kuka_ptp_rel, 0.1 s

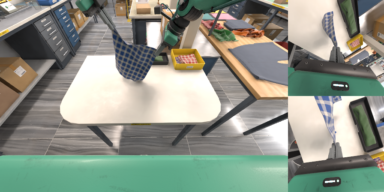R joints 142 18 -147 98 -15 39 123, 616 -64 209, 15 44 -88, 98 -16 9, 2. L joints 133 35 -119 88 136 -67 91, 640 138 318, 16 -42 -89, 73 -56 39, 2. Torso joints 526. Base. Head 0 52. Camera 131 1 490, 61 0 -79, 0 -100 0

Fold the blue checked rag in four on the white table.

R: PTP_REL {A1 0.01, A2 0.24, A3 0.56, A4 -1.15, A5 -1.53, A6 2.40, A7 0.43}
R: GRIP(0.0)
L: PTP_REL {A1 -0.40, A2 0.29, A3 -0.16, A4 -0.05, A5 0.96, A6 0.82, A7 1.91}
L: GRIP(0.0)
